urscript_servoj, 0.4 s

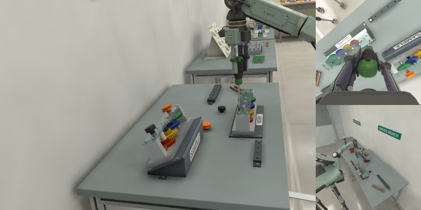R joints -66 117 64 85 62 116 19, 667 132 277, 0 0 -100, 78 63 0, 33. Torso joints 604. Base. Camera 915 1337 568, 5 -95 -32, -99 -2 -11
servoj([-1.1534, 2.0481, 1.1139, 1.4839, 1.0847, 2.0190, 0.3385])
rq_move(185)
set_torso([0.604])
set_base([0.000, 0.000, 0.0000])

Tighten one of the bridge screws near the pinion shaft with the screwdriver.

servoj([-1.1508, 2.0348, 1.1211, 1.4799, 1.1034, 2.0165, 1.2957])
rq_move(254)
